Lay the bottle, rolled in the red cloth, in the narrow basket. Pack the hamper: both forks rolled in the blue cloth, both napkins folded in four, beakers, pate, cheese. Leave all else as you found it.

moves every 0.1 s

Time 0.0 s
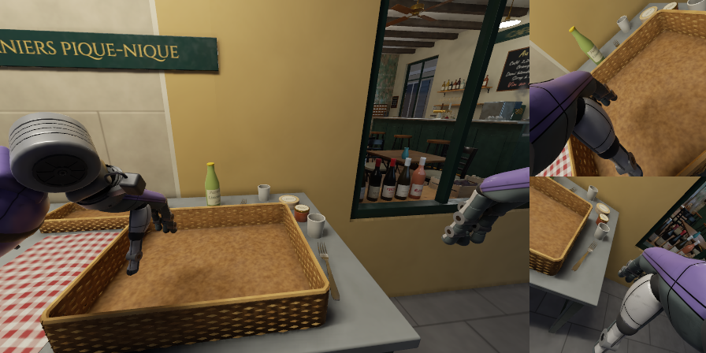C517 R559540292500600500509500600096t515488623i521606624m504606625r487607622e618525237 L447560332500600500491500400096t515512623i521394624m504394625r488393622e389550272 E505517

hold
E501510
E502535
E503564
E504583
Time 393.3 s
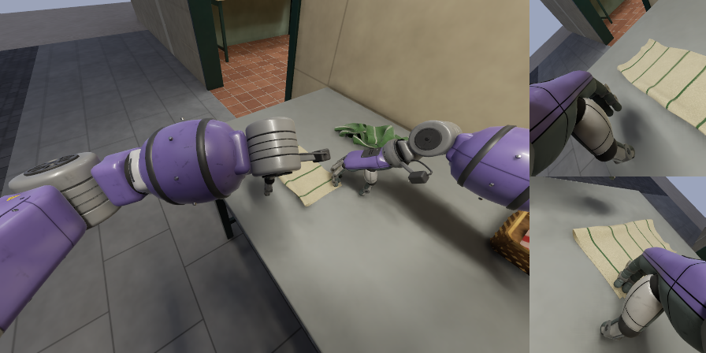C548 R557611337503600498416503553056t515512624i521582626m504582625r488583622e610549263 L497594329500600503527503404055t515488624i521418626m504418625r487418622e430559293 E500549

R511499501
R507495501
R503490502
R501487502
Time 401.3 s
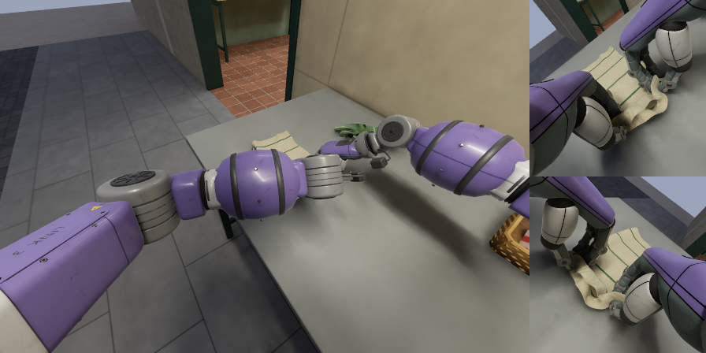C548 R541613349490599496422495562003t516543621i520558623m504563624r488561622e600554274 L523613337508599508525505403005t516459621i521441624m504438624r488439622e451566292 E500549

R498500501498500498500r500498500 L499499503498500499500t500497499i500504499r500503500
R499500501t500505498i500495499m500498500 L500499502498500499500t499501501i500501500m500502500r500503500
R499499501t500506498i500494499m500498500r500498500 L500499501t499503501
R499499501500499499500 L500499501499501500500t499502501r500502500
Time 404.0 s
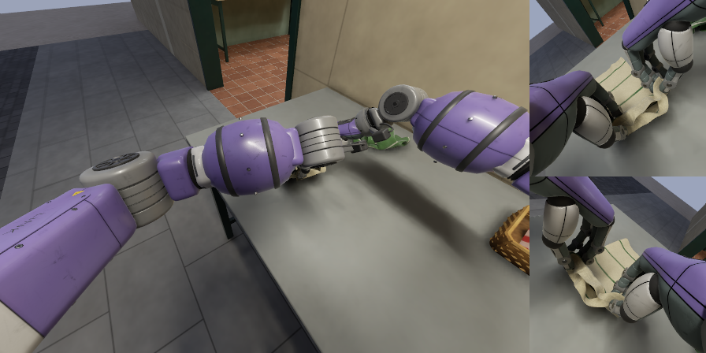C548 R539599352492599492423499564000t516543622i521558625m504559625r488554622e599549277 L520599340510599504527501404001t516460623i521444624m504444625r488447622e449560295 E500549

R497481507 L494481505
R497481506499501500500 L493481505500499499500
R496481505499502500500 L492480505500498499500
R495480504501503500500i499490497e500488504 L491480504501500500500
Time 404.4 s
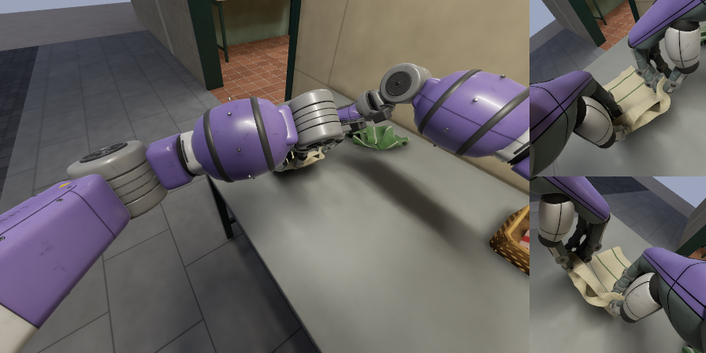C548 R537592354492599491424499565000t516544622i521559625m504559625r488554622e597546280 L518591342512599504529500404001t516460623i521444624m504444625r488447622e447557296 E500549

R496479503502504501500 L492480504502503501500
R496478503503506502500t501509497 L492478504503504502500
R494478502504506502500t501510496m500496498r500499500 L492478504503504502500
R494477501504506502500 L491477504504504502500e490485503
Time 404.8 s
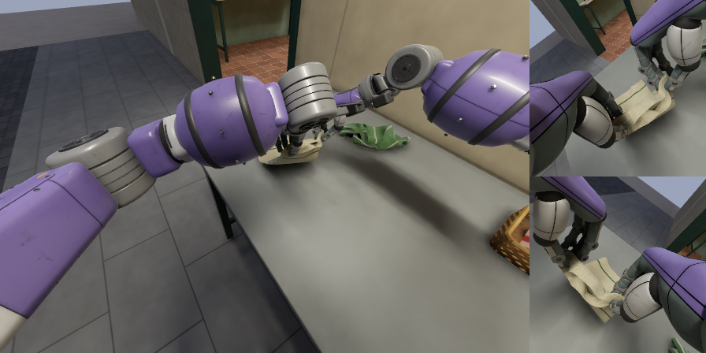C548 R535581355489599497430494571000t516543622i521558625m504559625r488554622e599541280 L513581344510599508523505403001t516460623i521444624m504444625r488447622e443552298 E500549

R494477500503506502500i500490496 L491477504504504502500e490485503
R494477500503505502500m500496499 L491477504503504502500e491487502
R494477501504505502500 L491478504503504502500e491488502
R494477501504506502500 L491477504504504501500e491486502
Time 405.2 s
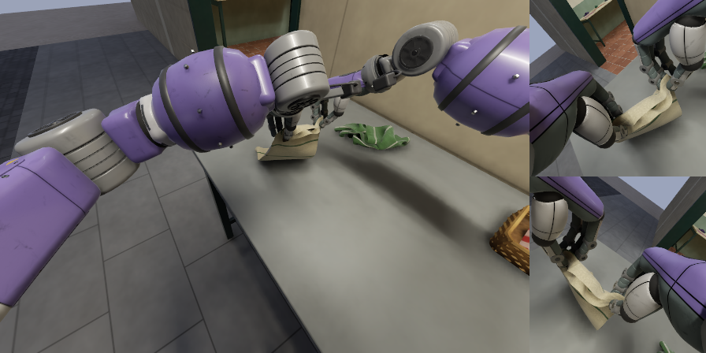C548 R532571356486599503437488577000t516543622i521558625m504559625r488553622e600538279 L509571346507599513517511402001t516460623i521444624m504444625r488447622e439546299 E500549

R494478500503506502500 L491477503504504501500
R494477499503506502500 L491477502504504502500
R493478496504506501500 L490478501503504502500
R492478494504506501500 L489478498503504501500
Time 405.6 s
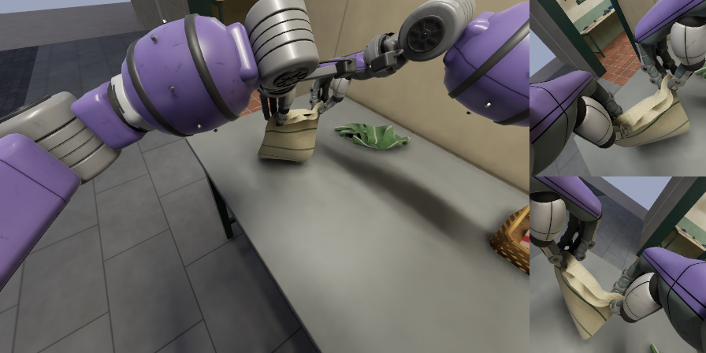C548 R529561355484598510444483581000t516543622i521558625m504559625r488553622e601535278 L505561346506598518511517402001t516460623i521444624m504444625r488447622e435541299 E500549

R491479491502506501500 L489478495502505501500
R490479488502506501500 L489479493502506501500
R490480486502505500500 L488480492502506500500
R490480485502505500500e500487500 L488480490502506500500
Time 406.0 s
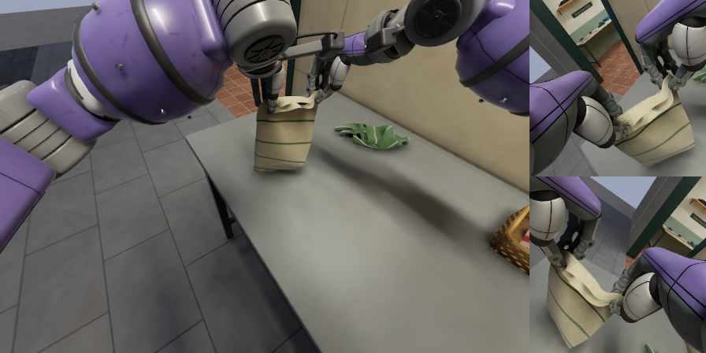C548 R525552350484598514451480585000t516543622i521558625m504559625r488553622e602531278 L501552343507598520502520402001t516460623i521444624m504444625r488447622e429538298 E500549

R489480484502506500500 L488480489502506500500
R489480484502506500500 L488480489502506500500
R489480484501506500500 L488480489501506501500e483489495
R489479484501506501500 L488479489501506501500
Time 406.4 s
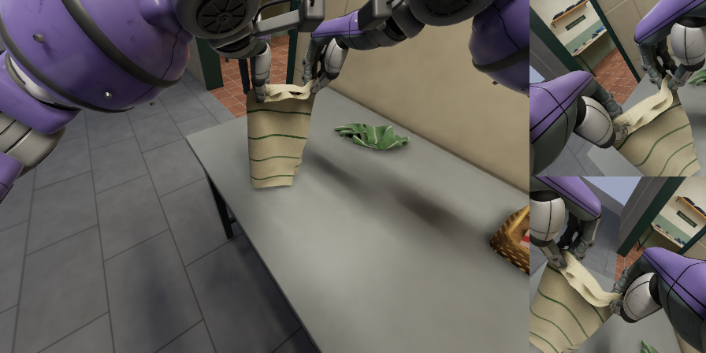C548 R520543343485597518460477589000t516543622i521558625m504559625r488553622e601526279 L495543339508597522493523403001t516460623i521444624m504444625r488447622e422534296 E500549

R489479484502506501500 L488479489502505500500
R489480484502506500500 L488480489502505500500
R489481484502505500500 L488480490502506501500
R489480484502505500500 L488480490502506501500
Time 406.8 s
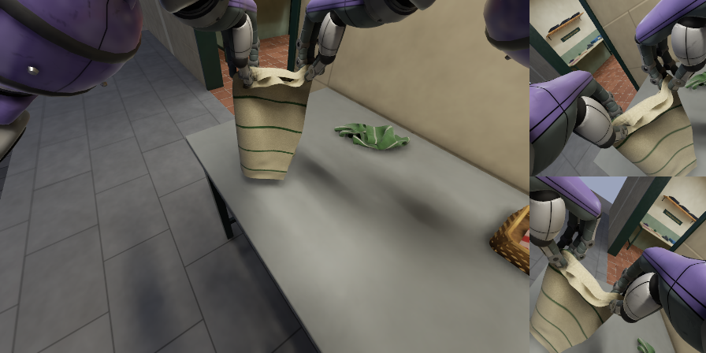C548 R516535336486596523467474591000t516543622i521558625m504559625r488553622e598521281 L490535334510596525485526405001t516460623i521444624m504444625r488447622e416531294 E500549

R490480484502506500500 L488481489501506500500
R489479484501506500500 L488479489502506500500
R489480484501506500500 L488480489502506500500
R492487489501504500500e492485503 L492486493501504500500
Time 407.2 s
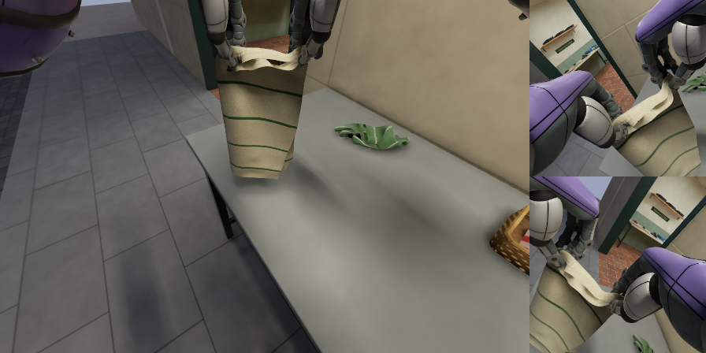C548 R511526330488596526476472593000t516543622i521558625m504559625r488553622e594515283 L486526330512596527477529407001t516460623i521444624m504444625r488447622e410528291 E500549

R497494495
L500499500
R501501501
hold
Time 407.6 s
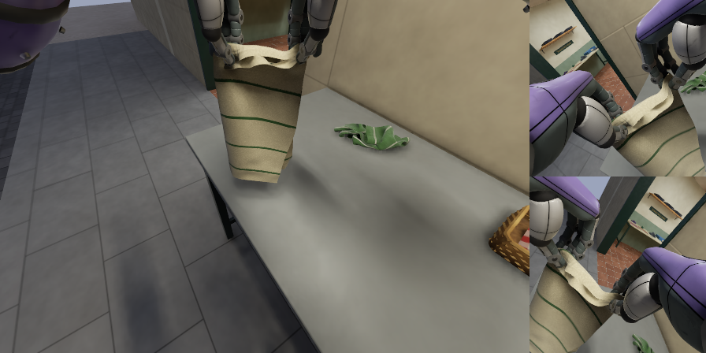C548 R511526329488596526476472593000t516543622i521558625m504559625r488553622e593513283 L485526329512596526476529407001t516460623i521444624m504444625r488447622e409527290 E500549

hold
hold
hold
hold
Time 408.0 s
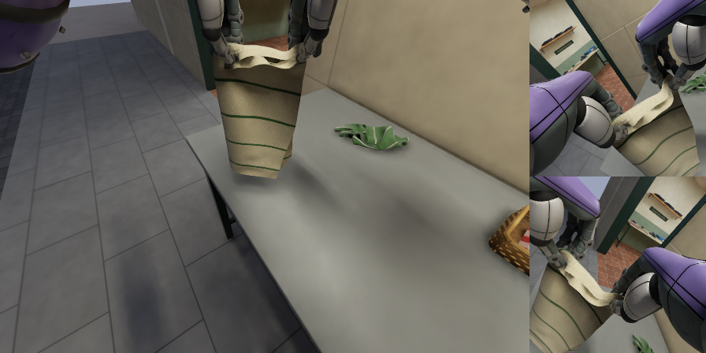C548 R511526329488596526476472593000t516543622i521558625m504559625r488553622e593513283 L485526329512596526476529407001t516460623i521444624m504444625r488447622e409527290 E500549

hold
hold
hold
hold
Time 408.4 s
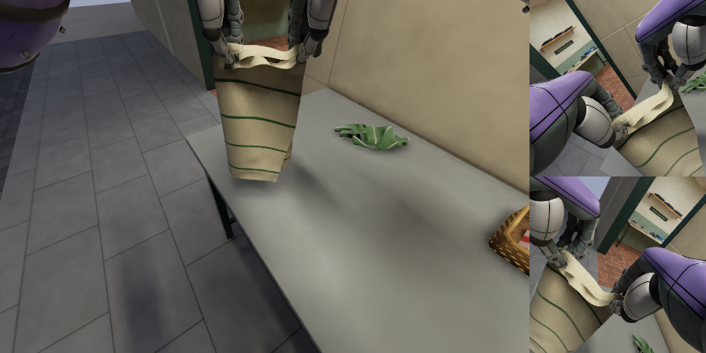C548 R511526329488596526476472593000t516543622i521558625m504559625r488553622e593513283 L485526329512596526476529407001t516460623i521444624m504444625r488447622e410527290 E500549

hold
hold
hold
hold
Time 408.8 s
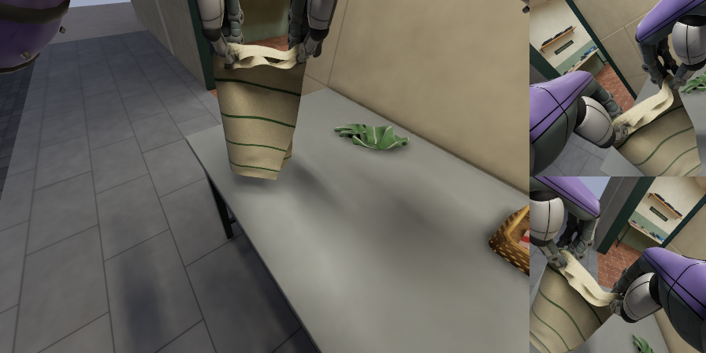C548 R511526329488596526476472593000t516543622i521558625m504559625r488553622e593513283 L485526329512596526476529407001t516460623i521444624m504444625r488447622e410527290 E500549

hold
hold
hold
hold
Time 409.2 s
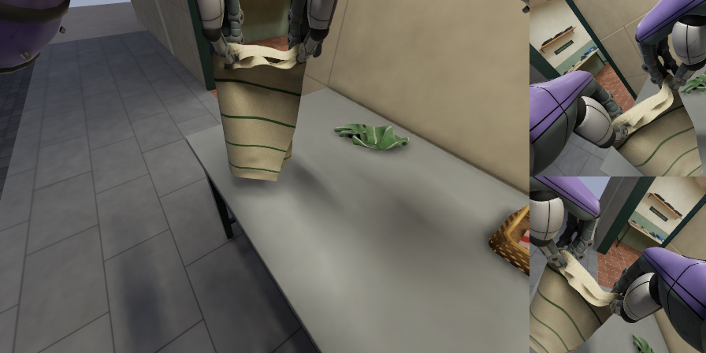C548 R511526329488596526476472593000t516543622i521558625m504559625r488553622e593513283 L485526329512596526476529407001t516460623i521444624m504444625r488447622e410527290 E500549

hold
hold
hold
hold
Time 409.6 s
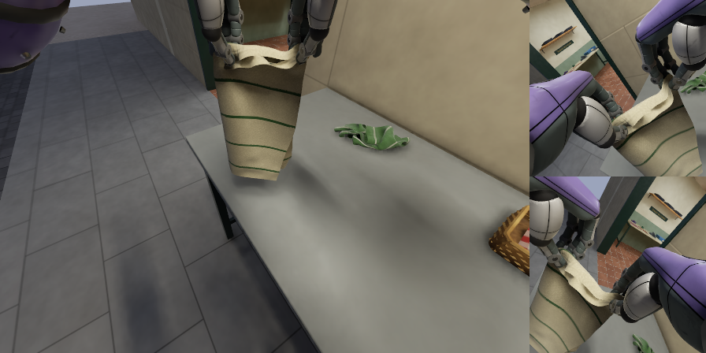C548 R511526329488596526476472593000t516543622i521558625m504559625r488553622e593513283 L485526329512596526476529407001t516460623i521444624m504444625r488447622e410527290 E500549

hold
hold
hold
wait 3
B498498498
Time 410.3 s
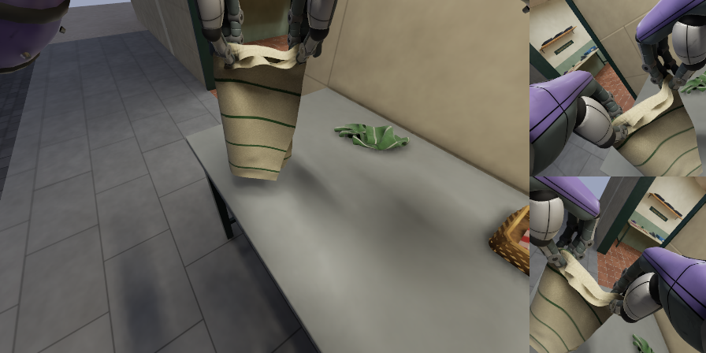C548 R511526329488596526476472593000t516543622i521558625m504559625r488553622e593513283 L485526329512596526476529407001t516460623i521444624m504444625r488447622e410527290 E500549

B496495493
B493491487
B489488481
B486485476
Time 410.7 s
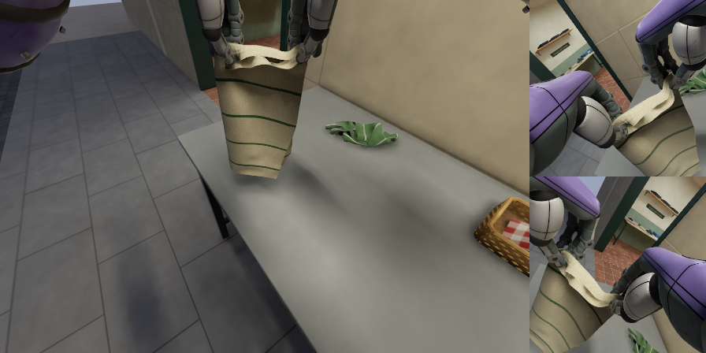C548 R511526329488596526476472593000t516543622i521558625m504559625r488553622e593513283 L485526329512596526476529407001t516460623i521444624m504444625r488447622e410527290 E500549

B483482471
B480479468
B477476463
B475474459
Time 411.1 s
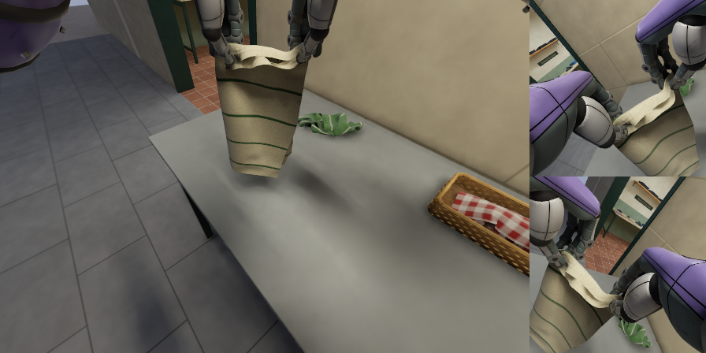C548 R511526329488596526476472593000t516543622i521558625m504559625r488553622e593513283 L485526329512596526476529407001t516460623i521444624m504444625r488447622e410527290 E500549

B473472454
B471470451
B468467447
B466465445
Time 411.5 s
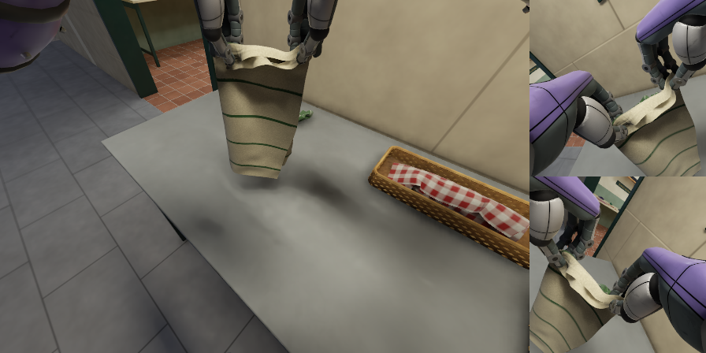C548 R511526329488596526476472593000t516543622i521558625m504559625r488553622e593513283 L485526329512596526476528407001t516460623i521444624m504444625r488447622e410527290 E500549

B465465443
B464464441
B464464441
B463463440
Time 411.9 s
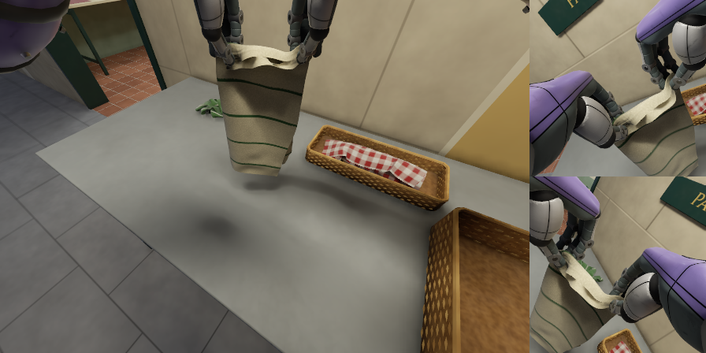C548 R511526329488596526476472593000t515543622i521558625m504559625r488553622e597513279 L485526329512596526476529407001t516460623i521444624m504444625r488447622e414527290 E500549

B463463439
B464463440
B464463440
B465464442
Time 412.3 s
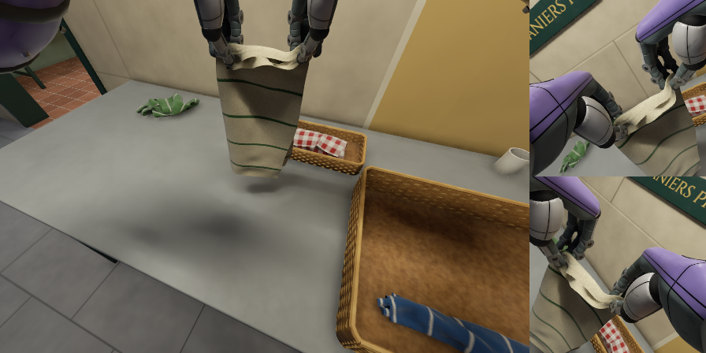C548 R511526329488596526476472593000t515543622i521558625m504559625r488553622e597513279 L485526329512596526476528407001t516460623i521444624m504444625r488447622e413527290 E500549

B465465443
B467466446
B469468449
B471470451
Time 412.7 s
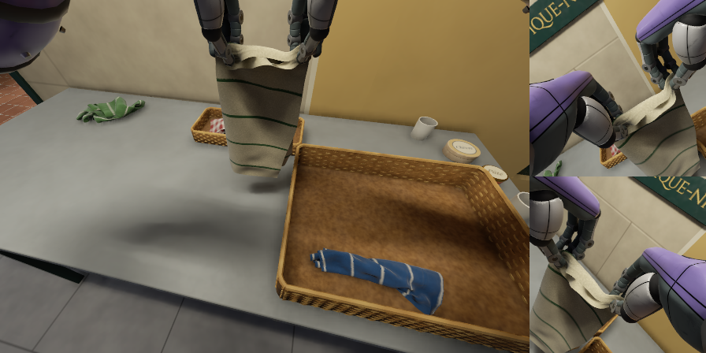C548 R511526329488596526476472593000t515543622i521558625m504559625r488553622e593513283 L485526329512596526476529407001t516460623i521444624m504444625r488447622e409527290 E500549

B473472455
B475474459
B478477464
B481480467
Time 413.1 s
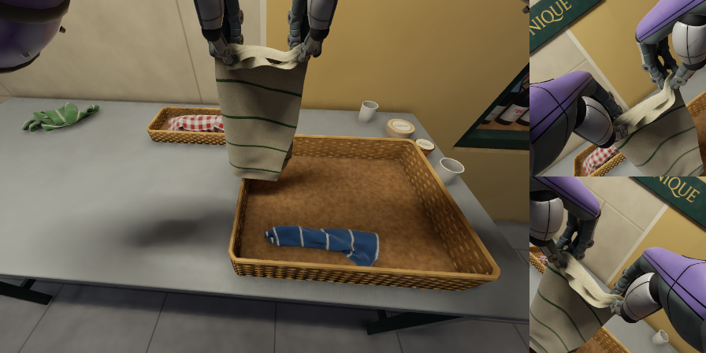C548 R511526329488596526476471593000t515543622i521558625m504559625r488553622e593513284 L485526329512596526476529407001t516460623i521444624m504444625r488447622e409527290 E500549

B484483472
B486485477
B489488482
B493492487
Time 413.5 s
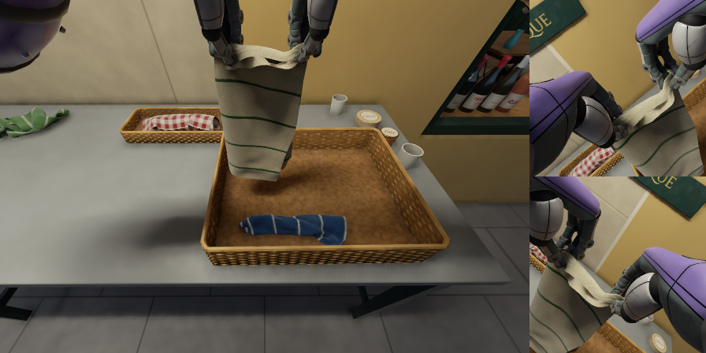C548 R511526329488596526476471593000t515543622i521558625m504559625r488553622e593513284 L485526329512596527476529407001t516460623i521444624m504444625r488447622e409527290 E500549

B496496493
hold
hold
hold
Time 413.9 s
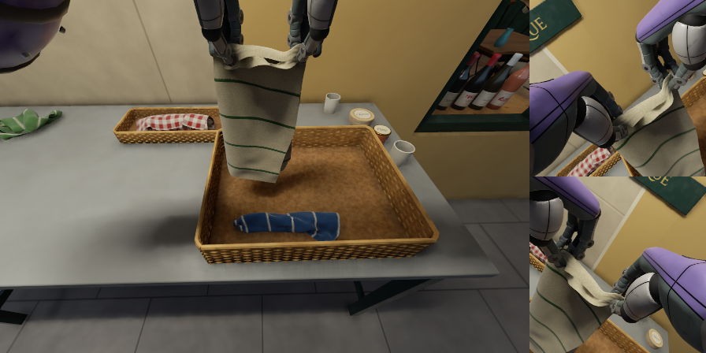C548 R511526329488596526476472593000t515543622i521558625m504559625r488553622e593513283 L485526329512596527476529407001t516460623i521444624m504444625r488447622e410527290 E500549

hold
hold
hold
hold
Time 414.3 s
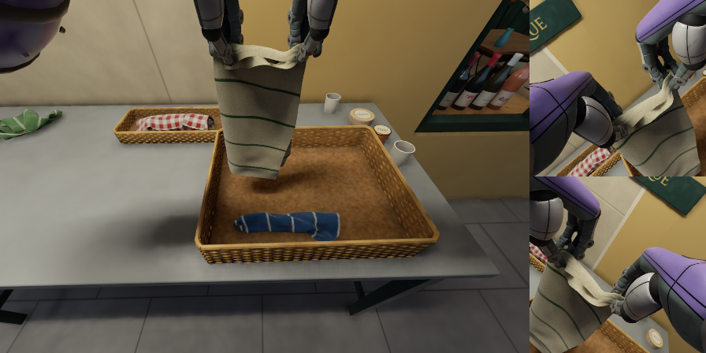C548 R511526329488596526476472593000t515543622i521558625m504559625r488553622e593513283 L485526329512596526476529407001t516460623i521444624m504444625r488447622e410527290 E500549

hold
hold
hold
hold
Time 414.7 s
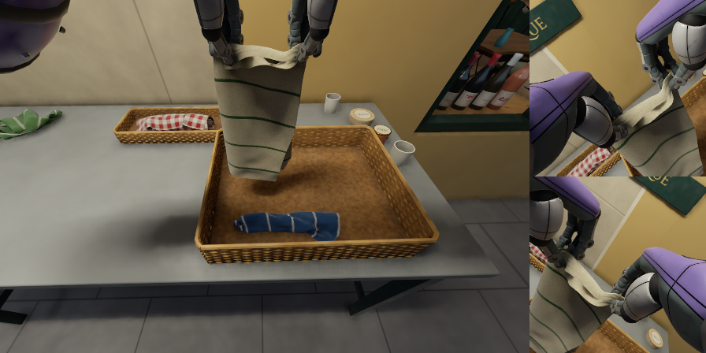C548 R511526329488596526476472593000t515543622i521558625m504559625r488553622e593513283 L485526329512596526476529407001t516460623i521444624m504444625r488447622e410527290 E500549

hold
hold
hold
hold
